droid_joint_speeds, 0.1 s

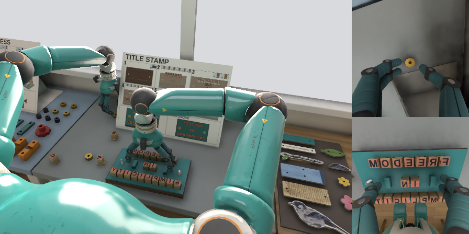R joints 124 43 -78 114 -81 86 5, 392 3 860, -1 -1 -100, 5 -100 1, 123, tips 0 -71 146, 12 69 147, -12 70 147. L joints 131 58 -111 66 -63 75 10, 646 252 846, 0 1 -100, 95 -31 0, 36, tips 0 27 145, 12 -26 147, -12 -26 147. Torso joints 356. Base. Camera -77 -196 1451, 76 19 -63, 25 -97 1

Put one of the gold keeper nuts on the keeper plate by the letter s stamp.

[-0.02, 0.47, 0.27, 0.18, 0.19, 0.25, -1.43, 0.02, 0.000, 0.000, 0.000, 0.000, 0.000, 0.000, 0.000, 0.000, 0.000, 0.00, -0.02, 0.00, -0.02, 0.00, 0.01, 0.00, 0.71, 0.000, 0.000, 0.000, 0.000, 0.000, 0.000, 0.000, 0.000, 0.000, 0.000, 0.000, 0.000, 0.00]
